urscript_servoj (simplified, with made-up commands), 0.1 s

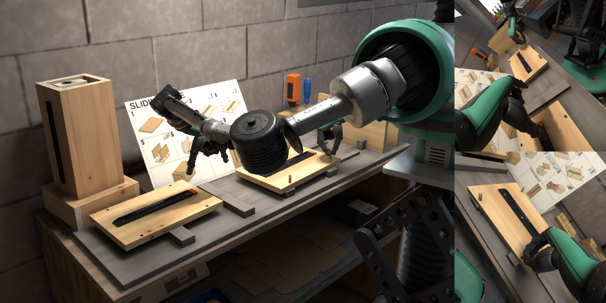R joints 75 59 -102 136 34 -65 72, 339 -107 917, -10 -3 -99, 94 31 -11, 0, tips 15 39 124, 24 53 125, 6 53 125, -10 41 61, -21 40 55. L joints 51 54 -44 77 102 -91 -85, 472 300 972, 0 0 -100, 16 99 0, 72, tips 15 13 123, 15 -106 124, 6 -44 74, -10 -40 66, -21 -39 59. Torso joints 340. Base. Camera -309 1041 1454, 64 -67 -38, -73 -68 -3
right: servoj([1.3011, 1.0302, -1.7863, 2.3670, 0.5849, -1.1428, 1.2552])
right: rq_move(255)
right: set_thumb([0.015, 0.039, 0.124])
right: set_index([0.024, 0.053, 0.125])
right: set_middle([0.006, 0.053, 0.125])
right: set_ring([-0.010, 0.041, 0.061])
right: set_little([-0.021, 0.040, 0.055])
left: servoj([0.8871, 0.9427, -0.7661, 1.3445, 1.7857, -1.5959, -1.4832])
left: rq_move(63)
left: set_thumb([0.015, 0.013, 0.123])
left: set_index([0.015, -0.106, 0.124])
left: set_middle([0.006, -0.044, 0.074])
left: set_ring([-0.010, -0.040, 0.066])
left: set_little([-0.021, -0.039, 0.059])
set_torso([0.340])
set_base([0.000, 0.000, 0.0000])

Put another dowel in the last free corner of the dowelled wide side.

right: servoj([1.2901, 1.0466, -1.7898, 2.3737, 0.5550, -1.1216, 1.2641])
right: set_thumb([0.015, 0.042, 0.123])
right: set_index([0.023, 0.051, 0.125])
right: set_middle([0.007, 0.052, 0.125])
right: set_ring([-0.010, 0.041, 0.062])
left: set_middle([0.006, -0.043, 0.074])
set_base([0.000, 0.000, -0.0002])
